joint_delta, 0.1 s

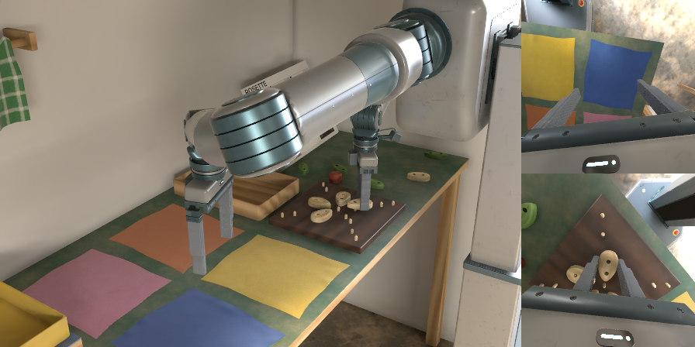R joints 55 40 -109 131 42 -80 65, 312 -164 49, -1 -1 -100, -58 81 0, 42. L joints 73 93 -97 134 -106 72 -121, 337 473 222, 0 0 -100, -27 96 0, 128. Torso joints 883. Base. Camera -358 1290 890, 52 -74 -43, -82 -57 -2

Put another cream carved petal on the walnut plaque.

R495499498491494506497490 B500500500
